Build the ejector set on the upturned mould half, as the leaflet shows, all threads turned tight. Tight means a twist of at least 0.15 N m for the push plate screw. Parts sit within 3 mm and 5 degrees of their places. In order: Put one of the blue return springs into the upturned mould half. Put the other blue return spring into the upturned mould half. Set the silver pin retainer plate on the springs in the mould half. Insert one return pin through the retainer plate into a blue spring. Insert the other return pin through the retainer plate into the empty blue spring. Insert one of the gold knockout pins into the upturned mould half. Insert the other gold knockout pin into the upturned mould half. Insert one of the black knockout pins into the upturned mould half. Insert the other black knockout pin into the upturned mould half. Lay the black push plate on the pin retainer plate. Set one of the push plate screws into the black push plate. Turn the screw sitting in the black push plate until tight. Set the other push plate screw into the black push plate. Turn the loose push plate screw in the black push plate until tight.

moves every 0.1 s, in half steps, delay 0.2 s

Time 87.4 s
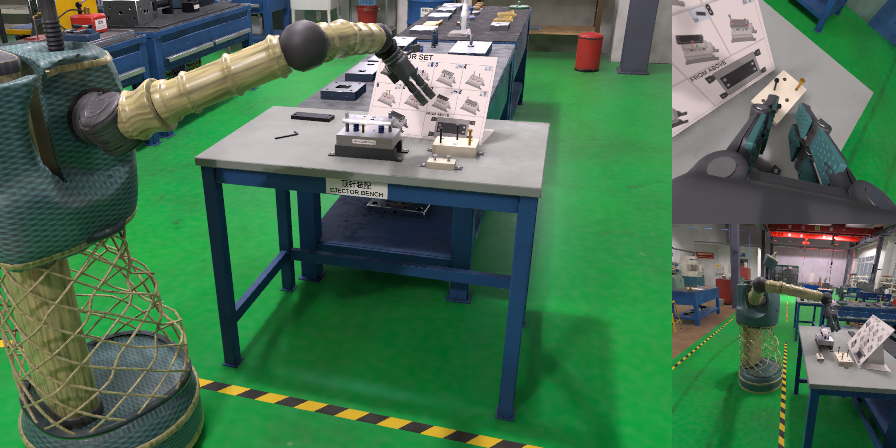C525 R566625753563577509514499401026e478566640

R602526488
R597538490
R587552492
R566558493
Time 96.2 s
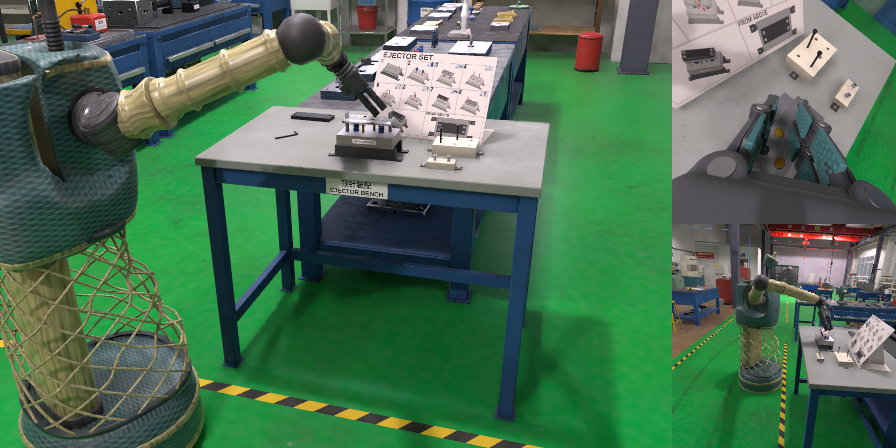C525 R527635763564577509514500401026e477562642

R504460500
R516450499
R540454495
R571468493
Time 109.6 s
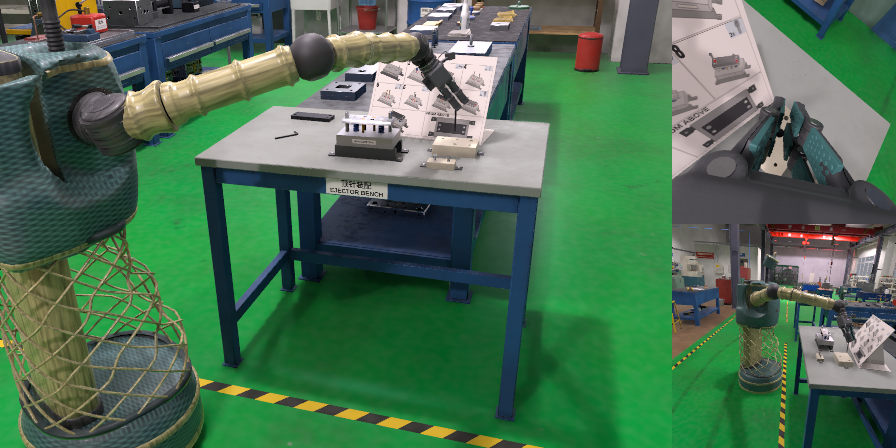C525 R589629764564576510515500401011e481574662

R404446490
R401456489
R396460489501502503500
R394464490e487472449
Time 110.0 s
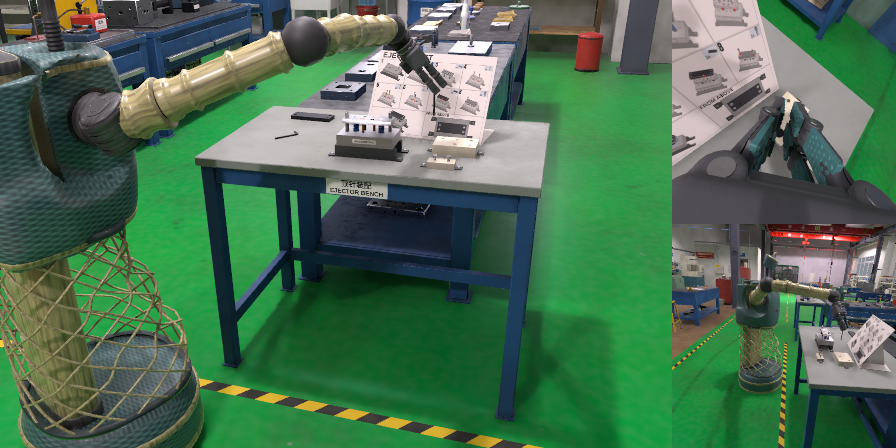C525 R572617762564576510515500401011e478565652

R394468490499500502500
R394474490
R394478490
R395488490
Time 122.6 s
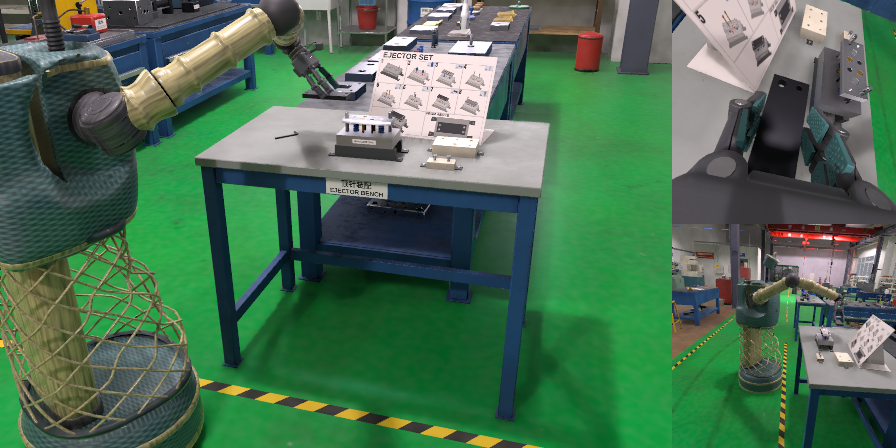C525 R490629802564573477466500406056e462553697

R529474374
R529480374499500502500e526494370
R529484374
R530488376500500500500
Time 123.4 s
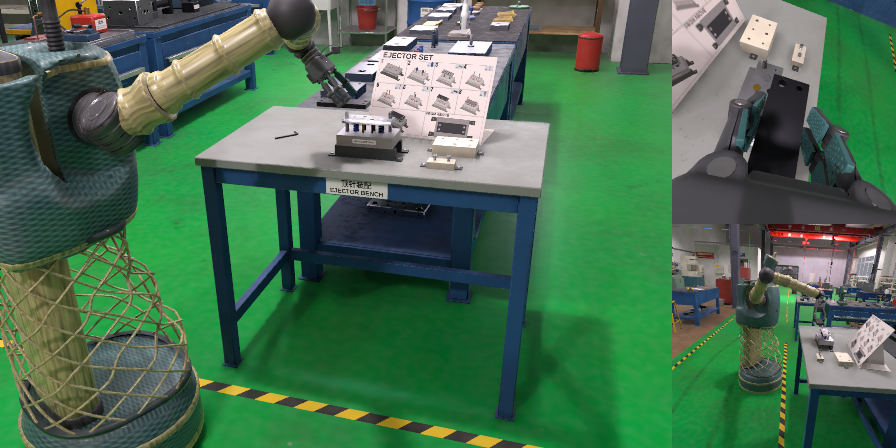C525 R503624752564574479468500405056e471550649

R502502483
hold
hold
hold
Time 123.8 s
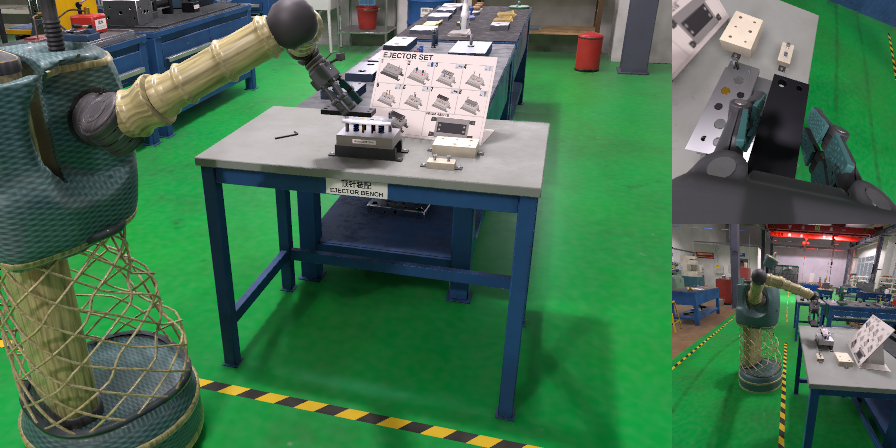C525 R506627742564574479468500405056e472552638

hold
hold
hold
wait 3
R495492502
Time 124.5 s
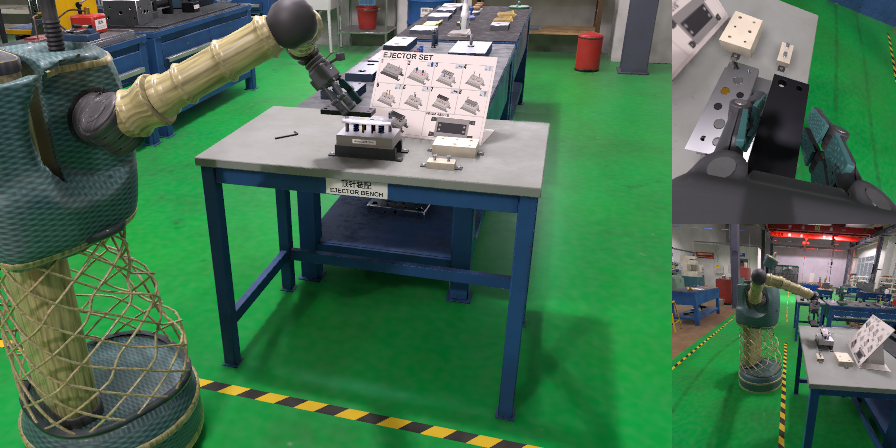C525 R505627742564574479468500405056e472552638

hold
hold
hold
R507494513
R520494528
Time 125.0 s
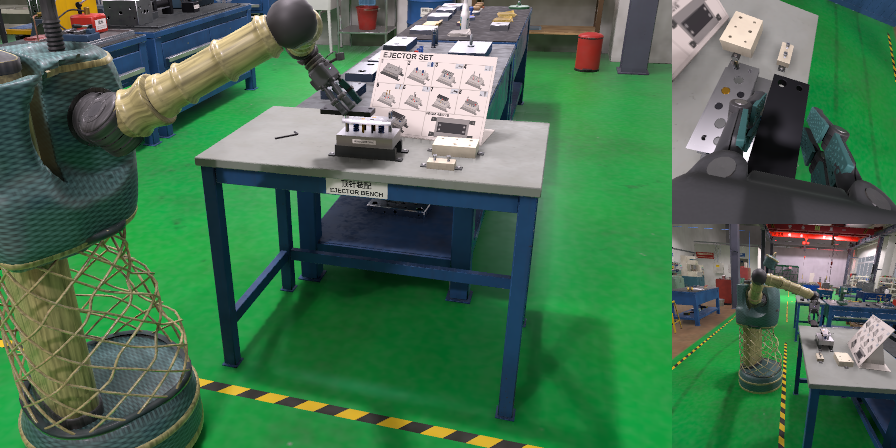C525 R505627742564574479468500405056e472552638

R535494546
R544496555
R547496559
R546500556
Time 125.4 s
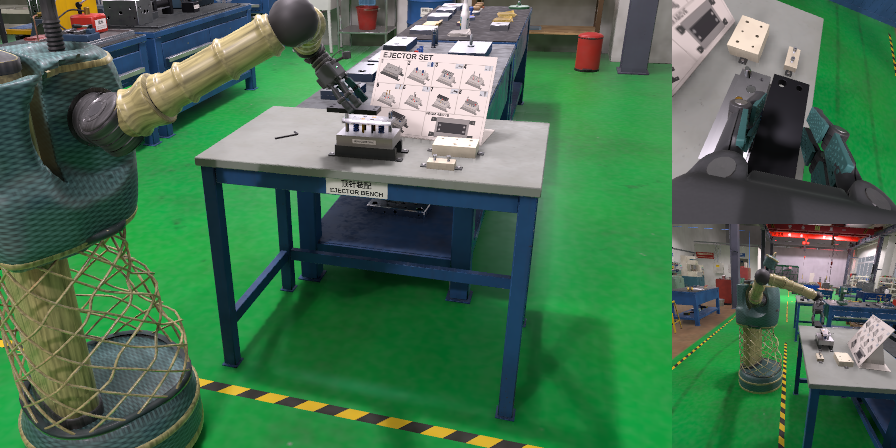C525 R511627749564574478468500405056e472552644

R534502544e507516539
R520504528e507516526
R507500513e503506513
Re499500502
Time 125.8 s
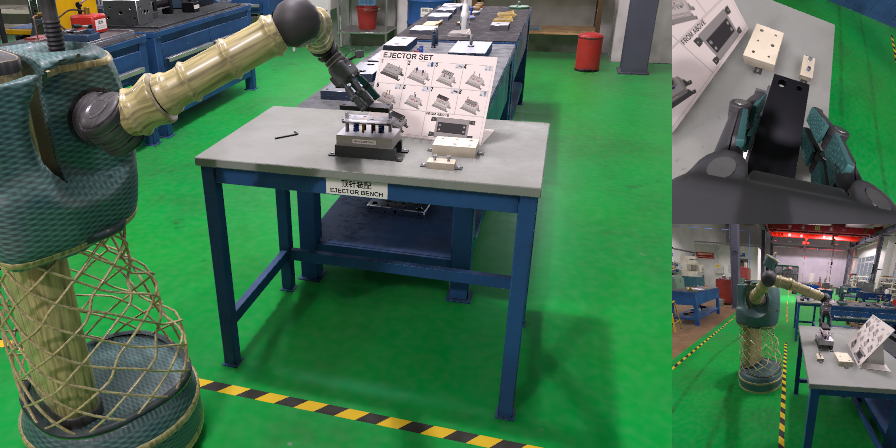C525 R521629759564574478468500405056e473554656

hold
hold
R498494499
R498498499500498500500
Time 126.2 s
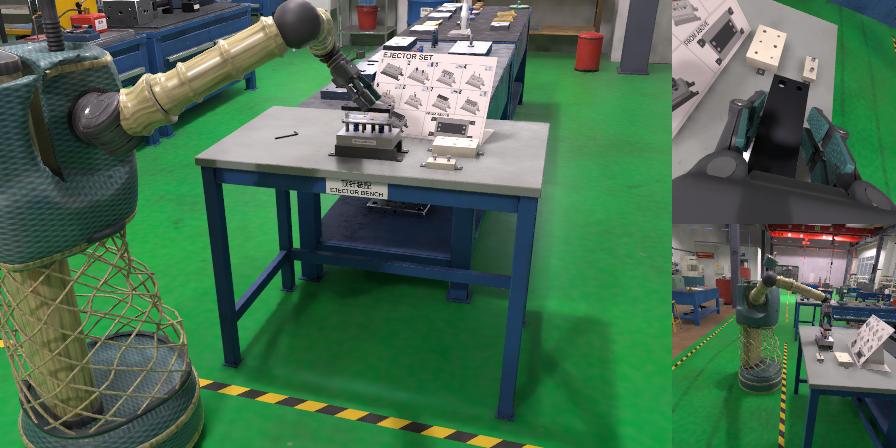C525 R521629760564574479468500405056e474555657

R498500499
R496502500
R496504500
R496504500
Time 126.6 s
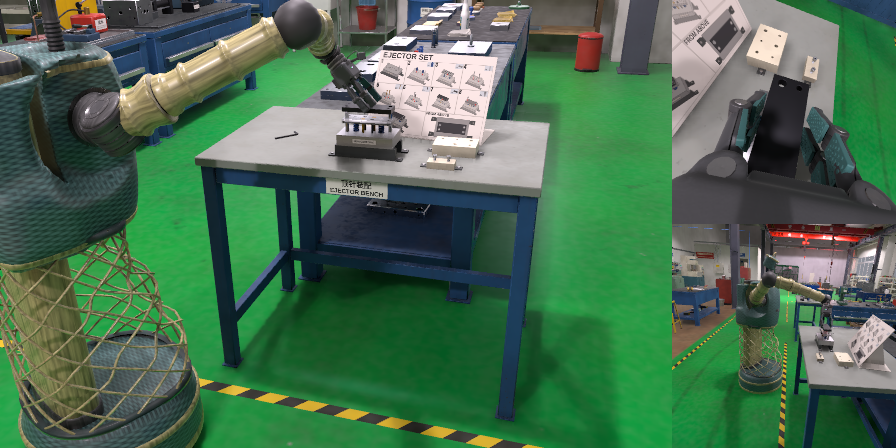C525 R522631760564574479469500405056e474556657

R496504500
R495504502
R495504502
R496502500
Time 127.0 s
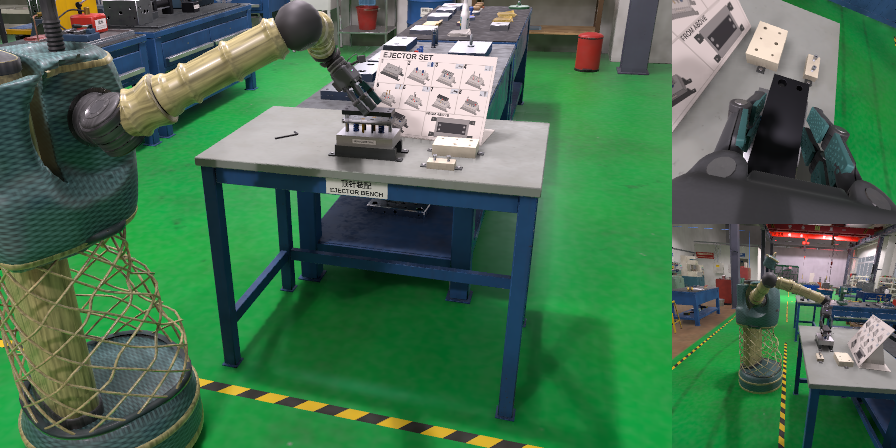C525 R522633760564574479469500405056e474557657

R496504500
R496502500
R495502502
hold
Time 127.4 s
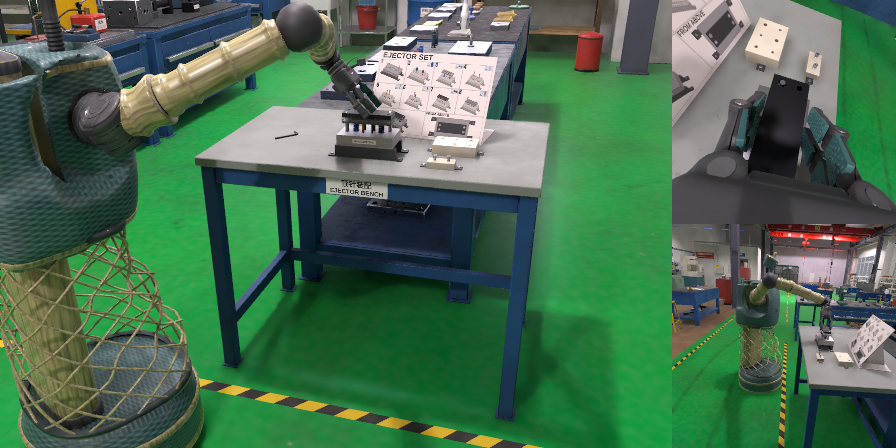C525 R522635760564574479469500405056e475558657

hold
hold
R497498501500500500514
hold
hold
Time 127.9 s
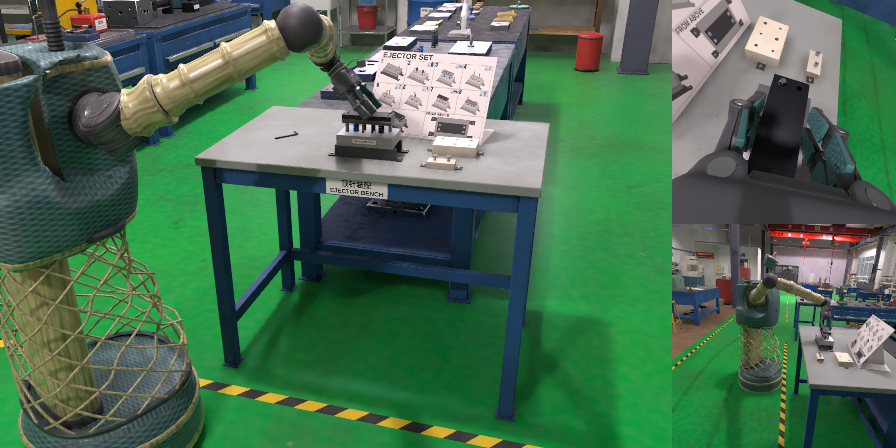C525 R522636760564574479469500405056e475558658

hold
R500492500
R500474500
R508458493501494503500
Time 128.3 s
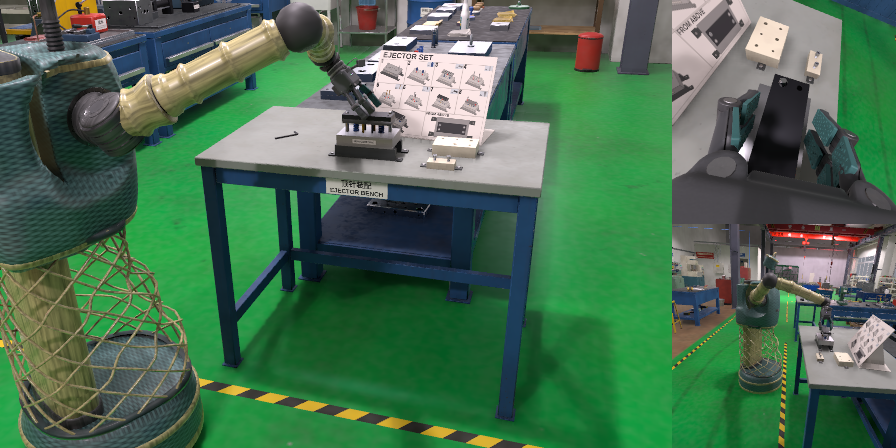C525 R521636760564574479469500405070e475558658

R525452481503484508500
R546460465504470515500
R562476455504452524500
R568492453502442528500
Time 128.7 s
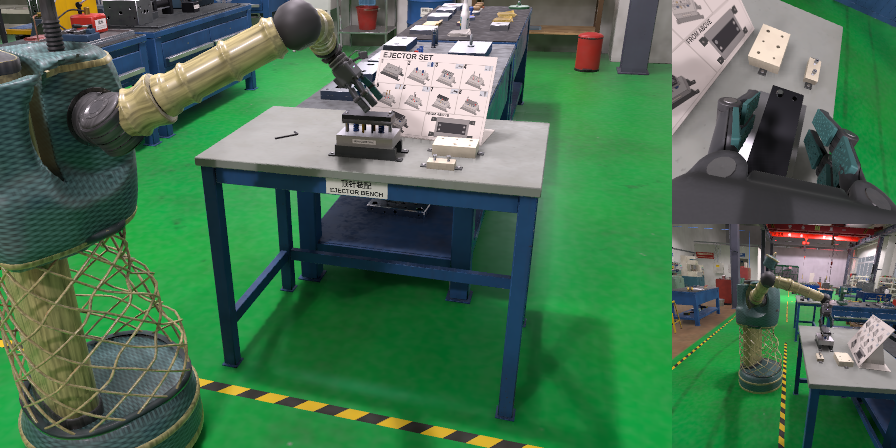C525 R524628759563576483474500403070e474556652

R566504452499440529500
R563514453497440528500
R562522455494440526500
R560526456491440527500
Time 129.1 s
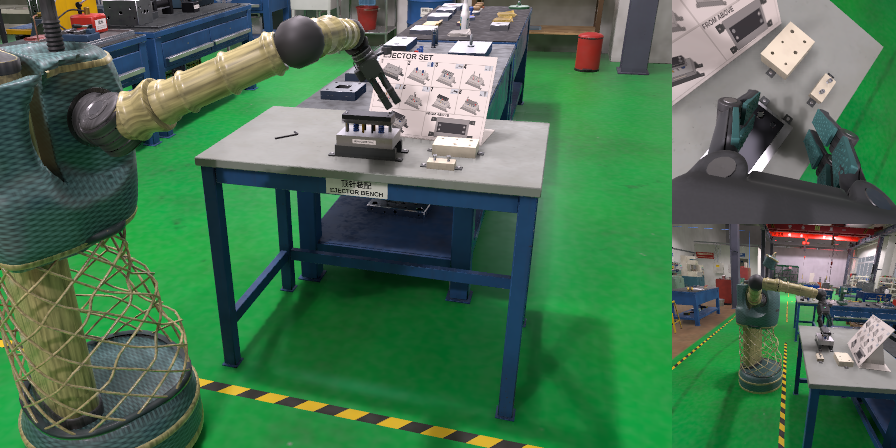C525 R538626749549587506514499401070e476563631

R560534456488438525500
R560538456484436523500
R558546455479436521500
R557554457475434519500
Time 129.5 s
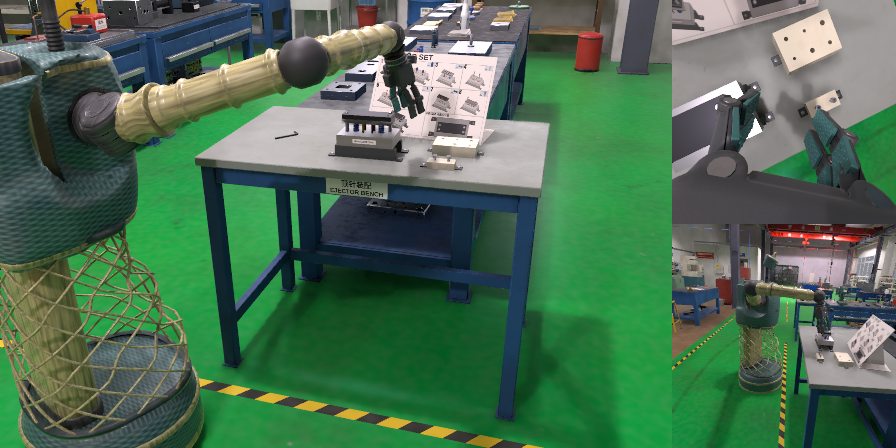C525 R552632739525595517556500417070e479573624

R550560462476440517500
R541562467479448512500
R528552476484464505500
R515540487491482500500
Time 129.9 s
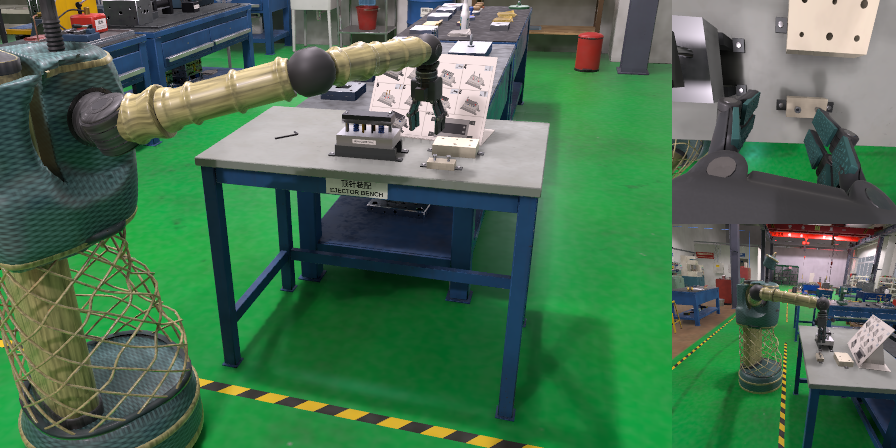C525 R564643729503600507588501452070e482580636

R504522496
hold
hold
hold
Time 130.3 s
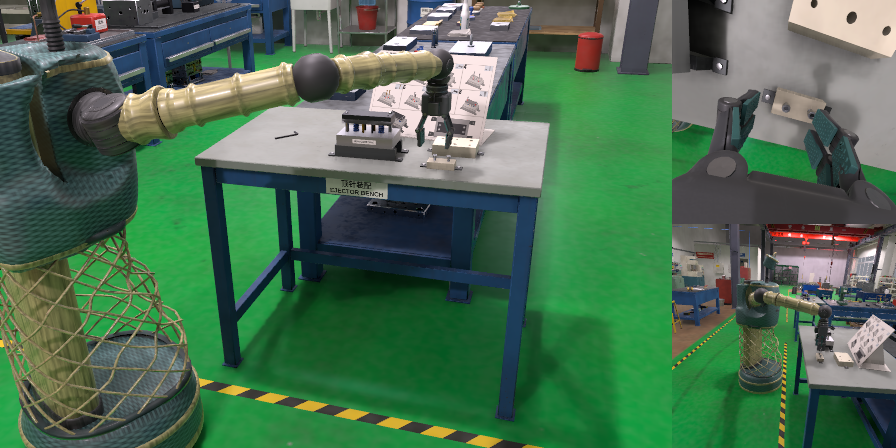C525 R569653726500600500595501468070e484585641

hold
hold
hold
R500498500500500500460
R500498500500500500460
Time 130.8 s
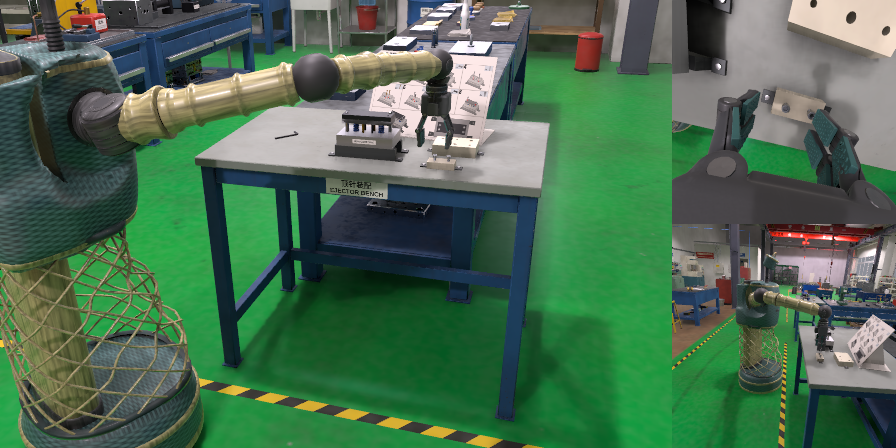C525 R569653726500600500595500467070e484585641

R497500501500500500460
R497500501500500500460
hold
hold
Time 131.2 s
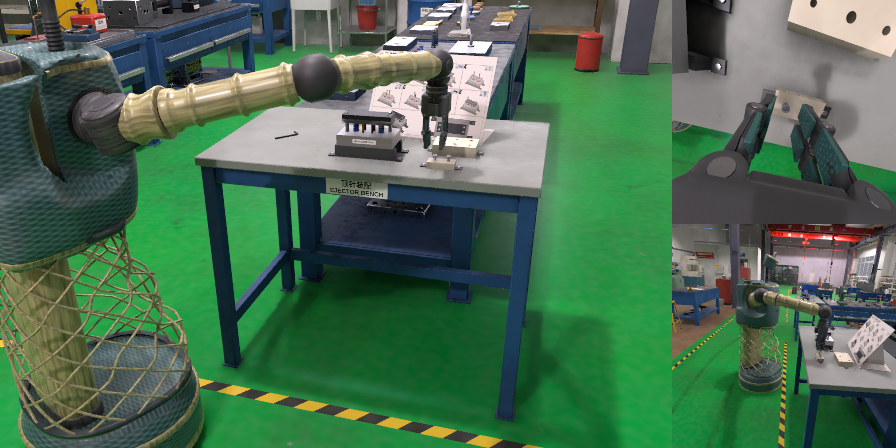C525 R569653726500600500595500468025e484585641

R499500502
R500510500
R502522501
R502530501
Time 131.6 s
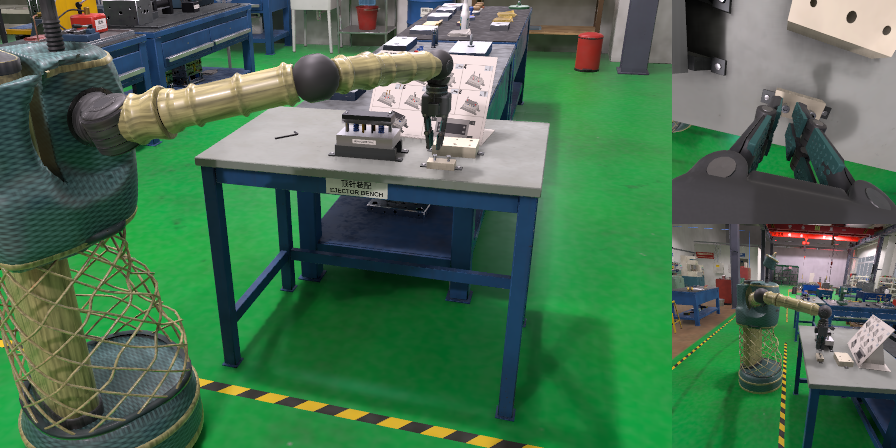C525 R569653726500600500595500468017e484585641

R502530501
R500524500
R497516501
hold
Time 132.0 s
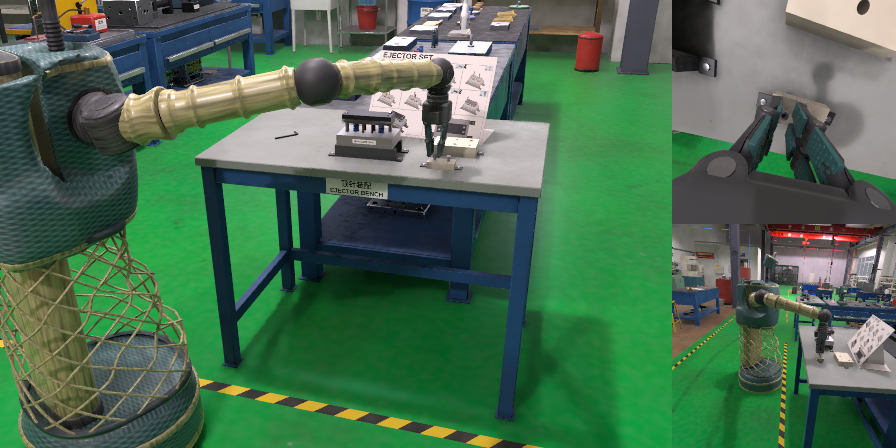C525 R570660726500600500595500467017e484587642

hold
hold
R498498499500500500483
hold
hold
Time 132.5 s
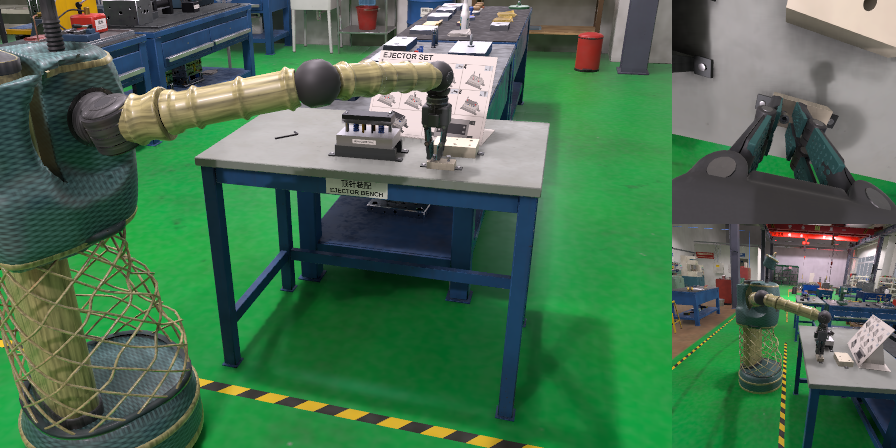C525 R569661726500600500595500467017e485588642

R499500502
hold
hold
hold
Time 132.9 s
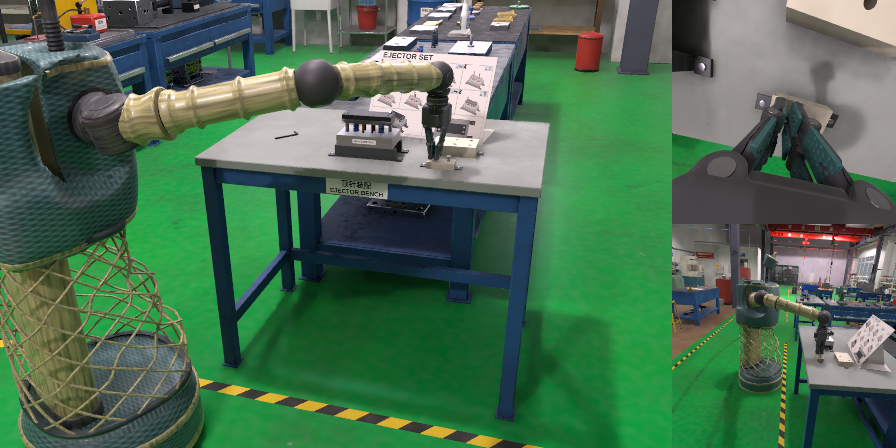C525 R569661726500600500595500467007e485588642

R499482502
R497464501
R493438505500492500500
R486420511500482500500
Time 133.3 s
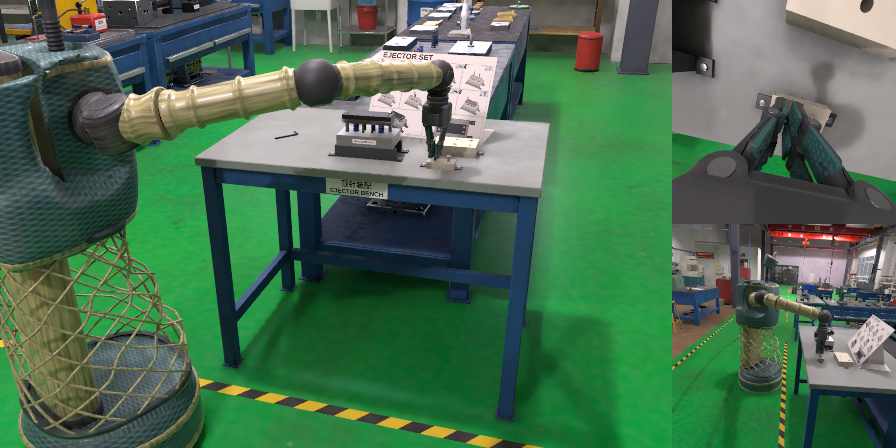C525 R569659726500600500595500467007e485588642

R471414519500462500500
R456416530500442500500
R442424540500432500500
R432436547499428502500
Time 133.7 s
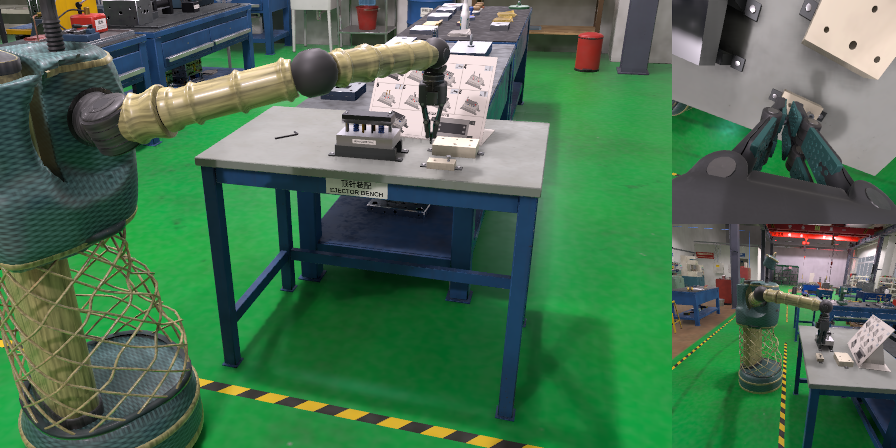C525 R565643729500600501599500488007e483581641

R426446550499426502500
R425454552499428502500e495486502
R421460555500426500500e497490505
R419466556500426500500
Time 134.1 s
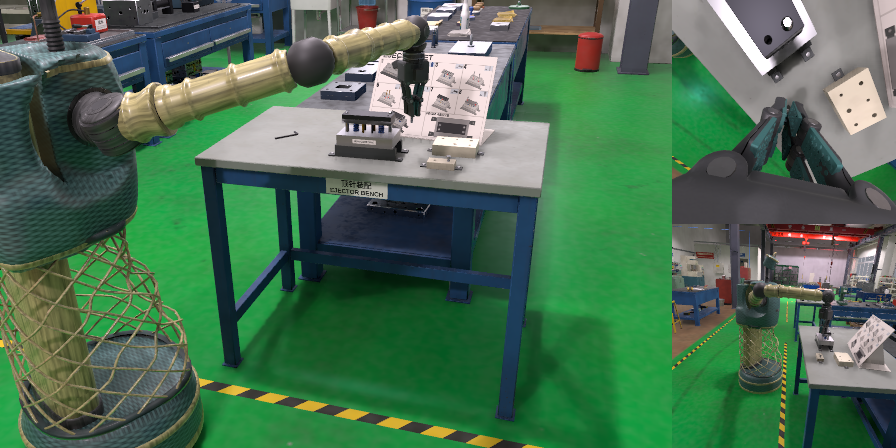C525 R550630739500600500591500541007e481575640

R416470557501426503500
R415476558501428503500
R415480558499428502500
R416484557499428502500
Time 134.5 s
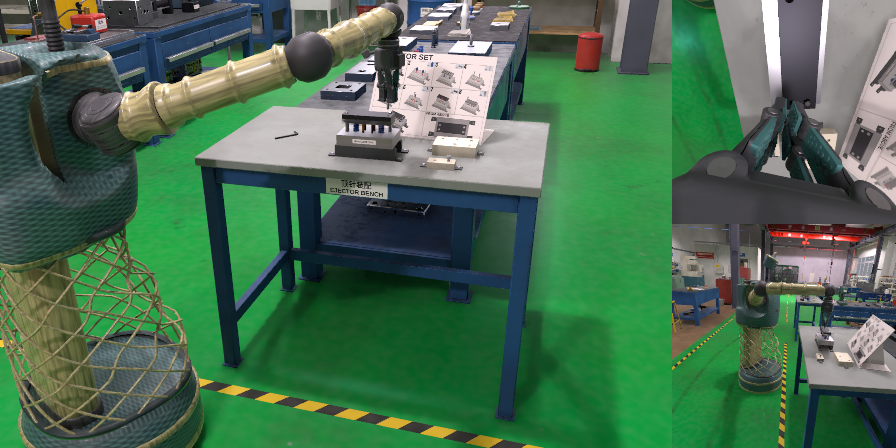C525 R533622750500600500555500584007e481572642

R415490558502430501500
R416498557502436501500
R432512547500456500500
R449524535499476502500
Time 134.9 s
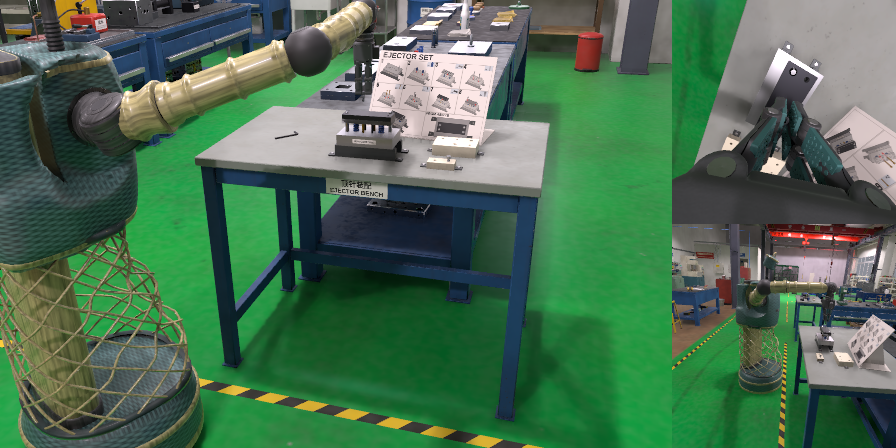C525 R514620763500600500505500600007e480570647

R471532517
R490528506502498501500
R497516501
R500506500
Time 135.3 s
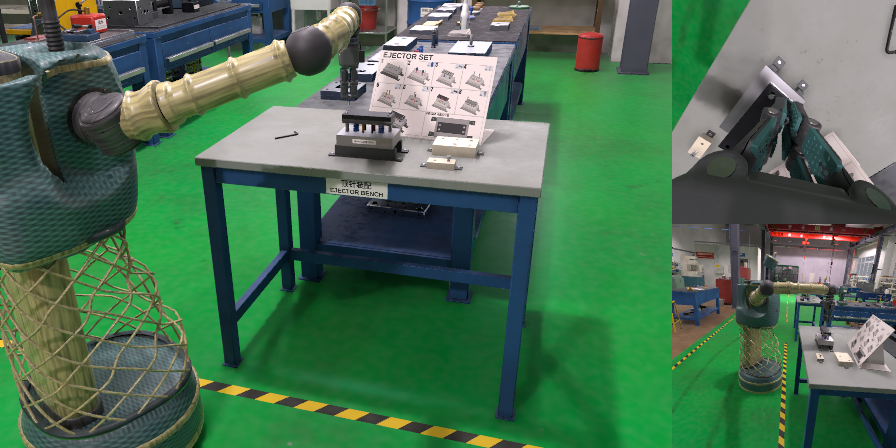C525 R505625769500600499488501599007e480571652

R500500500
hold
hold
hold
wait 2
